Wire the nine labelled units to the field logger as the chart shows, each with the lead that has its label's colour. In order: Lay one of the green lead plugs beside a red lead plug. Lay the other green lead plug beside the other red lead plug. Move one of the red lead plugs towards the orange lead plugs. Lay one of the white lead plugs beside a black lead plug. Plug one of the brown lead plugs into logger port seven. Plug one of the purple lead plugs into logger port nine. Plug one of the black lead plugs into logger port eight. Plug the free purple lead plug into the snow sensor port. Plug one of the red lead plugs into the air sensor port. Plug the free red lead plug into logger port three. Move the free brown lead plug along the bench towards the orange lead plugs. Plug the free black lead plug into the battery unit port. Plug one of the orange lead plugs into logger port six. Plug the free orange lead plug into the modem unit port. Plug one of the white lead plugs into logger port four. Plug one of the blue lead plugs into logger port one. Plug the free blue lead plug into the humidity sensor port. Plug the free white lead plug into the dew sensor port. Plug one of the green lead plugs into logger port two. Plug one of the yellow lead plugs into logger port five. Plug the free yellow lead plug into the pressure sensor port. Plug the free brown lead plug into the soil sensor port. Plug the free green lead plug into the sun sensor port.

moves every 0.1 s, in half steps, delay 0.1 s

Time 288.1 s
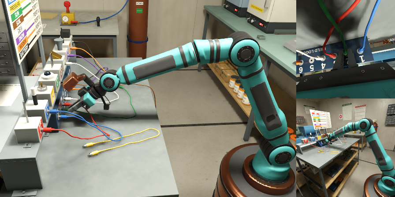C531 R421665502421561491512500401013

hold
hold
hold
R503496499500492500500
R504496500499482502500
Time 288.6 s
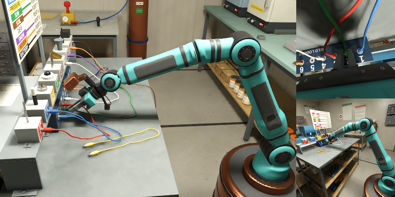C531 R422665502421561491512500401013

R504496502498474504500
R504496502497472505500
R502496501498476504500
R501496498498482504500
R498496499
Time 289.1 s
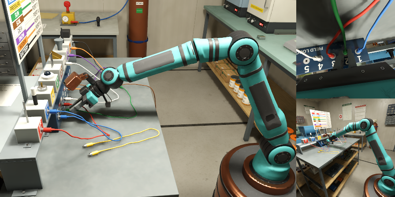C531 R422665502423559477528500404013

R496496500
R491496500
R489496499
hold
hold
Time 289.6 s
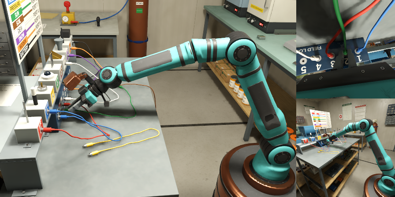C531 R421665502423559475531499405013

hold
R496498498
R492498498
R488498498
R484498496
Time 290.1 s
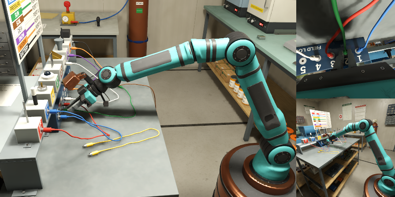C531 R420665502423559475531500405013

R480498496
R478498495
R481498497
hold
hold
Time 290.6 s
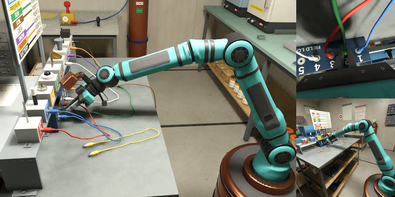C531 R419665502424560474531499405013

hold
R490500497
R496500498
R501500498
R505498498501500503500
hold
R505498498
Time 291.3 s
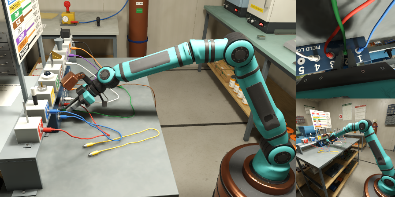C531 R419665502423559475531500405013

hold
hold
R504498500
R503498499500498500518
hold
hold
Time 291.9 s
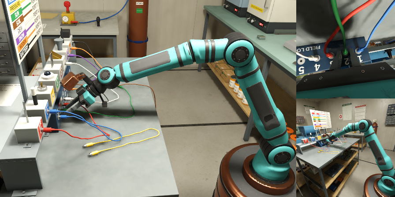C531 R419665501423558475531500405031

hold
R504496500500500500493
R512490502
R524484506
R543472512
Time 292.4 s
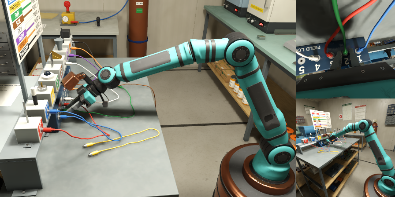C531 R420665502423558474532500405024

R560462514
R575452517
R585450516501500498500
R598446516500502496500
R614444511501504494500
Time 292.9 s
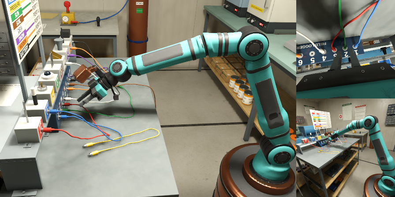C531 R433657505423558475532500405024

R638450501502506492500
R654462488503508490500
R663482472505510487500
R665500459504512484500
R663514449505514482500
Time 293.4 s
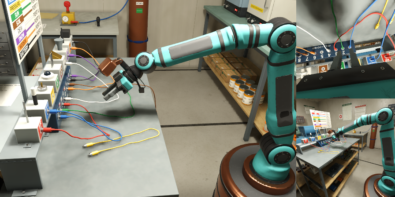C531 R463649504426564480526500404024

R661522446503514481500
R660528443504514480500
R655536445503514481500
R635550452502512483500
R608560460502510488500
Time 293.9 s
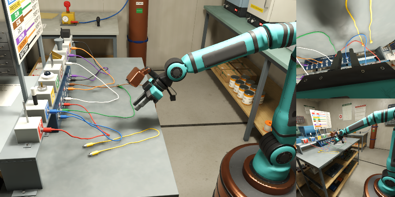C531 R497655493433573489516500401024

R569560473501506489500
R537550486
R516530495
hold
hold
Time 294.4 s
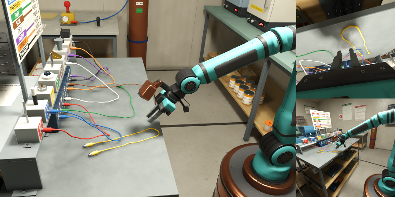C531 R509666489436577492512500401024

hold
hold
R500514500
R499532502
R497550501
R497554501
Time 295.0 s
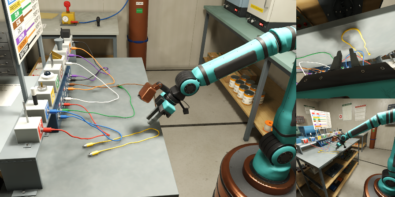C531 R508669489437577492513500401024

R500544500
R502532501
R502518501
hold
hold
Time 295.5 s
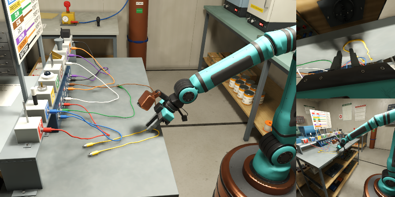C531 R508677489437577492513500401024

hold
R502496501500500500476
hold
hold
hold
R499496506501498503500
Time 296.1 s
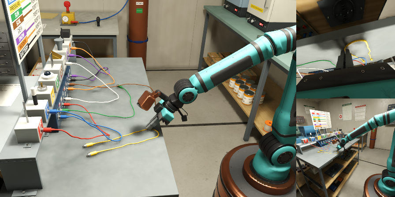C531 R508677489437577492513500401002

R498490517499494502500
R495484538500488500500
R493480560500482500500
R490482578500476500500
R487486591500474500500
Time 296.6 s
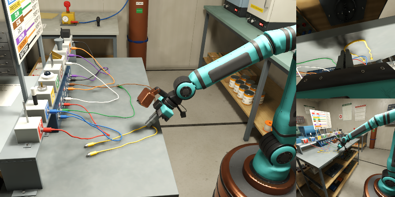C531 R507675494437577488518500402002

R486488597500472500500
R485488599502470501500
R484490601502470501500
R484494601502470501500
R484496601500470500500
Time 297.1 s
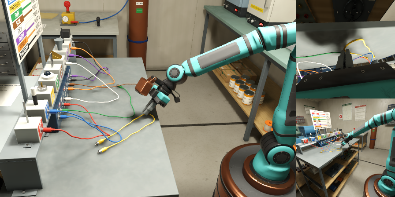C531 R504673514441577476538500408002

R487498600500470500500
R487498600500470500500
R487500600500470500500
R485502599500470500500
R485504599500470500500
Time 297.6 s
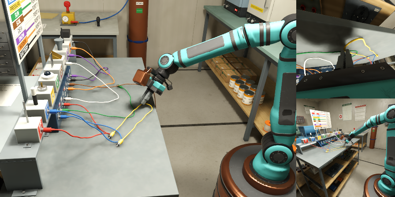C531 R501673533447577464556500417002

R485506596500470500500
R487508591500472500500
R489510580500476500500
R492512566502480501500
R494510549502484501500
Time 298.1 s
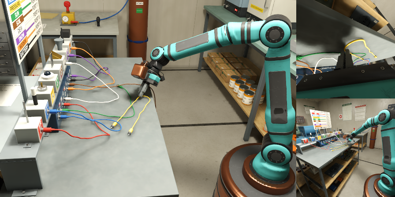C531 R497675555456576452574500432002

R495510534
R500506521501494498500
R500504509
R501500503
hold
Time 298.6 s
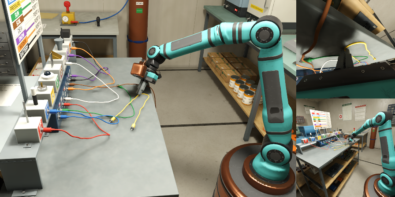C531 R496677563460577449579500438002

hold
hold
R501496498500500500521
hold
hold
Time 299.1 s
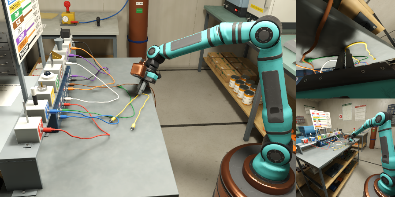C531 R495677563461577449579500439015

R503498499
hold
R503482499
R501456498
R501436498
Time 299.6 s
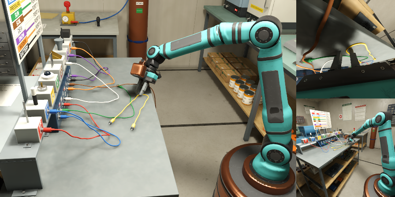C531 R495677563461577449579500439023

R502434496
R503450499
hold
R503488499
hold
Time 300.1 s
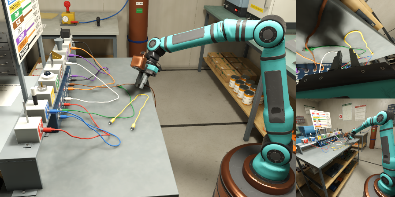C531 R495666563461577449579500439023

hold
R493486480498498504507
R483476457495494504500
R467460418493490505500
R455450389491488509500
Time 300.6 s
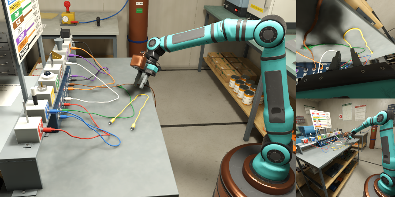C531 R494665561460576448580500439030

R442446367488486509500
R438450353485484510500
R433460346484482509500
R432474343483482511500
R432492343483482511500
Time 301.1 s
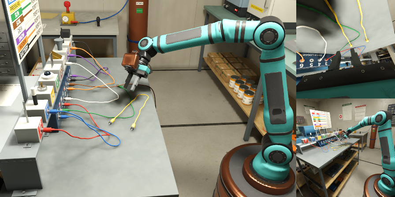C531 R483655534462569438585500448030

R435510347484484509500
R443532365486486509500
R454550391487488507500
R472554430
R486550463
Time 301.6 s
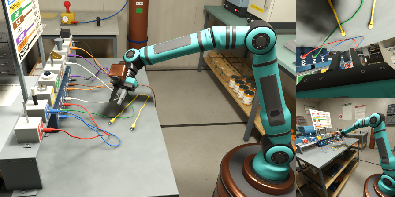C531 R470658504466560427591500458030

R497530485
hold
hold
hold
hold
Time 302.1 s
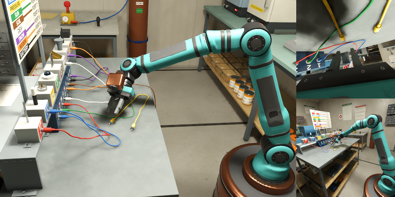C531 R468665499467558425591500460030

R500514500
R500530500503498499500
R500548500
R501552498
R501546498503500499500
R501534498
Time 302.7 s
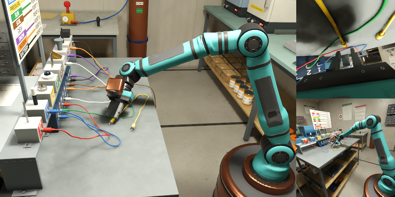C531 R467672499468559426592500460030

R501518498
R503506499500500500469
hold
hold
hold
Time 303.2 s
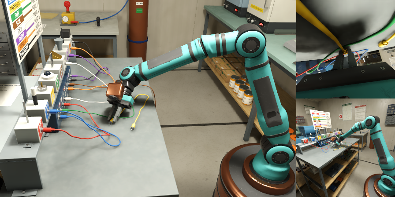C531 R467677499468559426592500460013

R501494498
R501474503500502500500
R499448511500506500500
R492412536500522500500
R484388564500542500500
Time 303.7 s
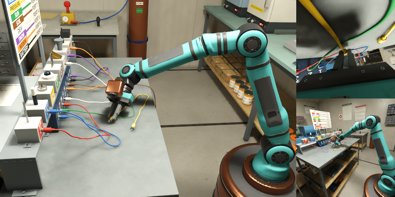C531 R467674500467559426591500459013

R469382599500566500500
R457394622502582501500
R444420638502594501500
R431446640501598503500
R409480631501596503500
